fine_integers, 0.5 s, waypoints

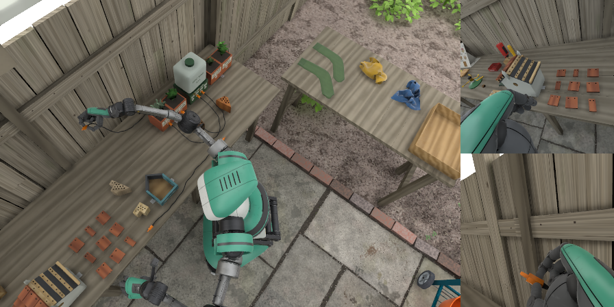R 758 -292 440, 58 58 -58, 81 -44 38, 0, tips 18 36 105, 18 58 109, 7 45 63, -10 43 56, -22 41 51. L 490 336 307, -1 -23 -97, -100 1 1, 96, tips 15 12 123, 21 -106 124, 4 -106 125, -13 -107 122, -28 -104 102. Base. Camera 227 402 1678, -9 -42 -91, -100 4 8
75826,-29244,43964,-21535,-15814,-13714,45,1842,3613,10535,1817,5808,10882,668,4508,6278,-1032,4307,5575,-2180,4140,5072,49000,33642,30657,20877,-20984,2329,9600,1505,1201,12308,2108,-10566,12424,399,-10619,12530,-1252,-10691,12154,-2813,-10439,10221,0,0,0

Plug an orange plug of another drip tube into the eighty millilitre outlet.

61324,-28120,57174,-19472,-13934,-15845,0,2174,6094,8676,2617,3008,8283,671,4471,6298,-1008,4253,5579,-2139,4137,5068,48997,33627,30661,20882,-20986,2331,9600,1505,1201,12308,2108,-10565,12424,399,-10619,12530,-1252,-10691,12154,-2813,-10439,10221,11,4,2
